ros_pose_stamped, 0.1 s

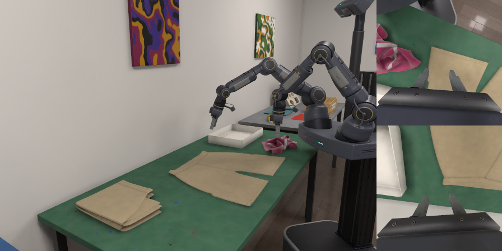R 664 -316 971, 24 -15 -96, 50 87 -1, 51. L 351 -90 956, 0 0 -100, 52 85 0, 51. Base. Camera 1172 1364 1416, -20 -95 -24, -98 21 -2
right_pose: {position: {x: 0.6640, y: -0.3158, z: 0.9712}, orientation: {x: 0.254, y: 0.957, z: -0.042, w: 0.134}}
right_gripper: {position: 0.0510}
left_pose: {position: {x: 0.3512, y: -0.0897, z: 0.9563}, orientation: {x: -0.272, y: -0.962, z: 0.002, w: 0.001}}
left_gripper: {position: 0.0510}
base: {forward: 0.0000, left: 0.0000, turn_left: 0.000}

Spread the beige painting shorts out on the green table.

right_pose: {position: {x: 0.6854, y: -0.3064, z: 0.9369}, orientation: {x: 0.279, y: 0.947, z: -0.047, w: 0.150}}
left_pose: {position: {x: 0.3453, y: -0.0918, z: 0.9256}, orientation: {x: -0.297, y: -0.955, z: 0.001, w: 0.001}}
